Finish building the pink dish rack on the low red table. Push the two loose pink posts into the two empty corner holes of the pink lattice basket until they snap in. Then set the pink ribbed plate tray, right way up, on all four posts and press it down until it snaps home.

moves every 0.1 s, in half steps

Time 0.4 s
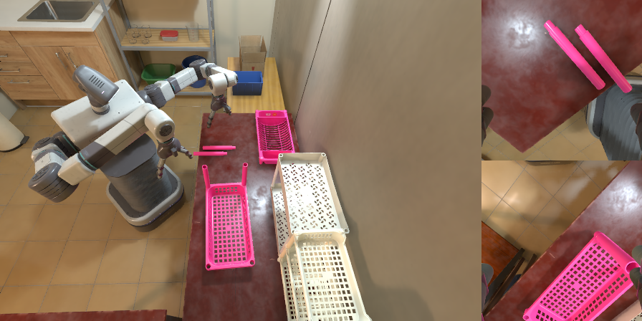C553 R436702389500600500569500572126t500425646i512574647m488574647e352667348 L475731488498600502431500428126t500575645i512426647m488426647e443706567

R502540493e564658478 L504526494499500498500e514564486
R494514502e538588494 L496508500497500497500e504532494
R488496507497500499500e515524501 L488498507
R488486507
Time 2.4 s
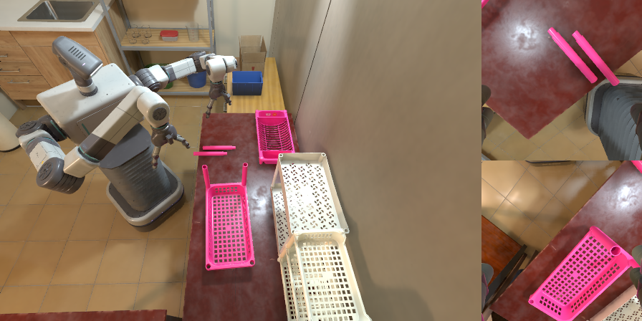C553 R436682390500600499569500572126t500425646i512574647m488574647e355665354 L475710488501600500431500428126t500575645i512426647m488426647e444692567

R501502496 L499500498e501488497
L499502498e503500497
Le503500497
R496492501
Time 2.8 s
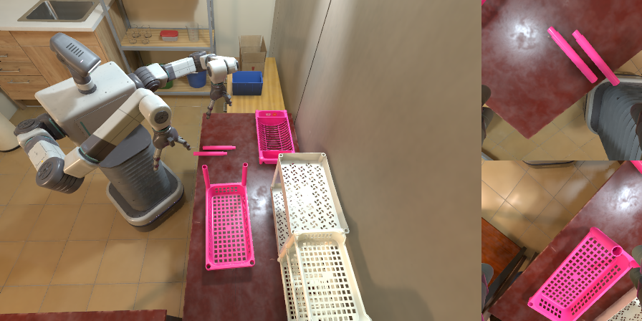C553 R436684389500600500569500572126t500425646i512574647m488574647e355665354 L476711487500600500431500428126t500575645i512426647m488426647e444691566

hold
R495498508t500505500i500495500m500495500 L494496506
R497504514499496498500t500511500i500489500m500489500e503498503 L498496513500498500500e496498506
R499512528499492496500t500511500i500489500m500489500e501490504 L502496523500494500500e486494516
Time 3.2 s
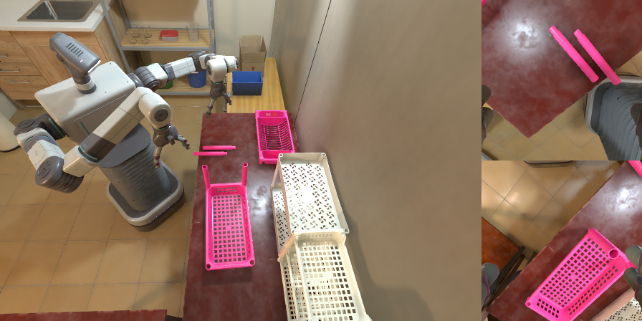C553 R436685391501600500568500574115t500433646i512565647m488565647e355664355 L476711489500600500432500427126t500575645i512426647m488426647e443692567

R499522545501486496500t500510499i500489499m500489499e499480504 L503496537500492500500e478494521
R499530562500482494500t500507500i500489500m500489500e499472509 L502494546500490500500e473496525
R502544576499478492500t500506500i500489500m500489500e505476513 L501496551500488500500e467496527
R503554586499474492500t500506500i500488500m500488500e515496518 L503494550499490498500e467494527
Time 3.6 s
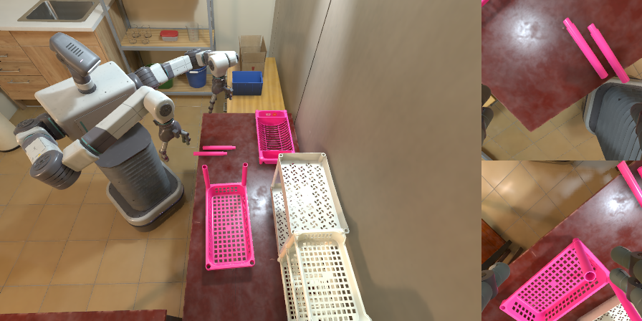C553 R437692404505600500558498581095t500441646i512554647m488554647e355659356 L477711498500600500437499422126t500575645i512426647m488426647e436692573

R502564587499474492500t500506500i500489500m500489500e526520520 L501496538502492499500e478496516
R503566584499476492500t500507500i500489500m500489500 L499496520e489498510
R504568582499476492500t500508500i500488500m500488500 L498496507
R503570580499476492500t500509500i500488500m500488500
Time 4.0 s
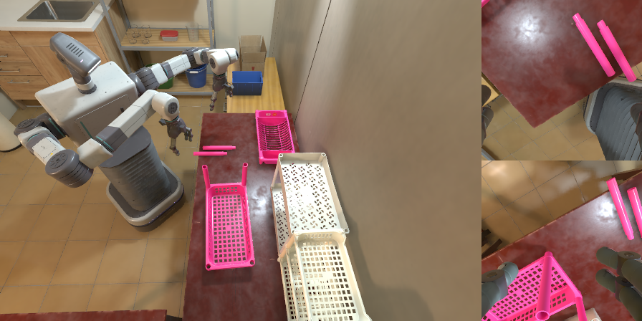C553 R439709425511599500539496592070t500451646i512538647m488538647e360664361 L478711504500600500440500420126t500575645i512426647m488426647e433692576

R501572578497478492500t500509500i500488500m500488500
R501574578497478492500t500509500i500488500m500488500
R502578576497478492500t500509500i500495500m500495500
R503580573497478492500t500512500i500495500m500495500
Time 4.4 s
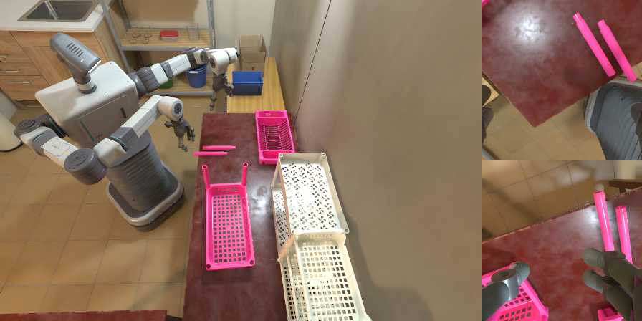C553 R440727442516599500523497597048t500462646i512527647m488527647e367672368 L478711504500600500440500420126t500575645i512426647m488426647e433692576

R502580570497480492500t500512500
R501580568497480492500t500502499i500497499m500497499
R501582568497480492500t500513496i500488497m500488497
R502582565497482492500t500504500i500499500m500499500
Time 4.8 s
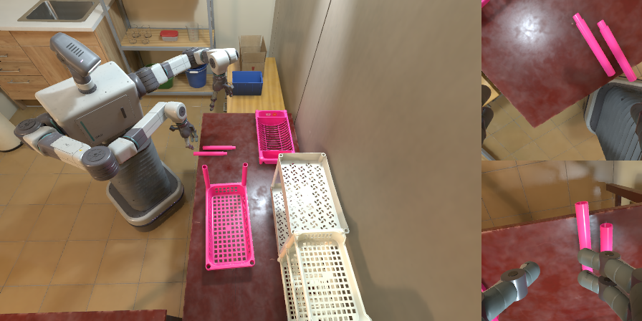C553 R441746457521598500507499600029t500474644i512520645m488520645e373680377 L478711504500600500440500420126t500575645i512426647m488426647e433691576

R501582555498484494500t500510498i500495499m500495499
R500576542498488494500t500499501i500505501m500505501
R499562528499492496500t500498501
R498550518499494498500
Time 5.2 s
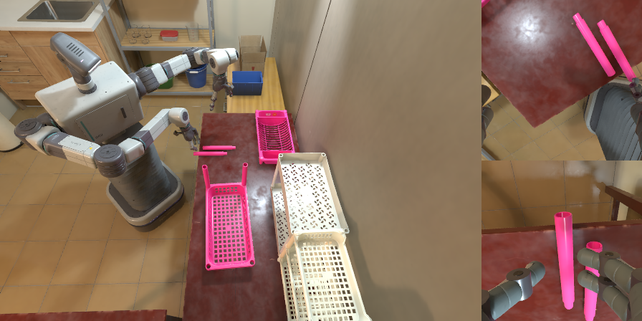C553 R442762465523597500499500600031t500475645i512523646m488523646e376688385 L478711504500600500440500420126t500575645i512426647m488426647e433691576

R498530507
R496516501
hold
R497498499
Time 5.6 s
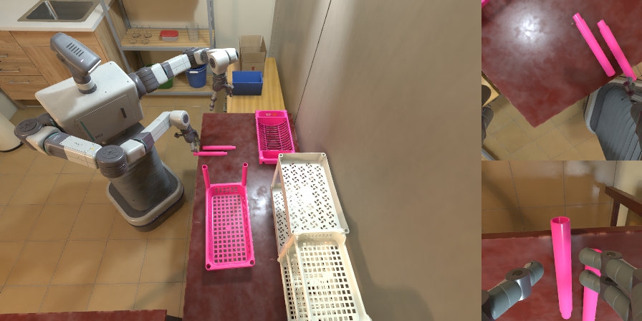C553 R442765466523597500498500600033t500474645i512524646m488524646e376691387 L478711504500600500440500420126t500575645i512426647m488426647e433691576

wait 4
R496494499 L496494499
L495492498
hold
L496496499
hold
